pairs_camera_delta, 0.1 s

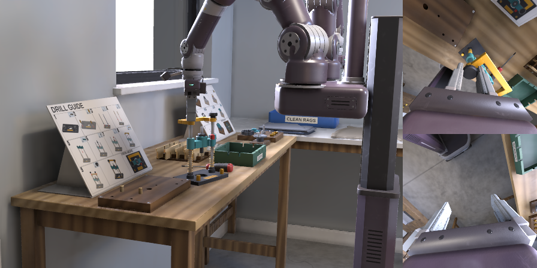R 496 -177 1934, -2 99 15, -81 -10 58, 94. L -34 -56 1657, -3 99 15, -5 -15 99, 32. Base. Camera 407, 2 -99 -15

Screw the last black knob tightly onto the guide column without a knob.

R: position x=+0 y=+0 z=+0 | L: position x=+1 y=+0 z=-1 rotation rx=-0.6 ry=+28.3 rz=+4.2 grip=-9 | base forward=+0 left=+0 turn_left=+0.0
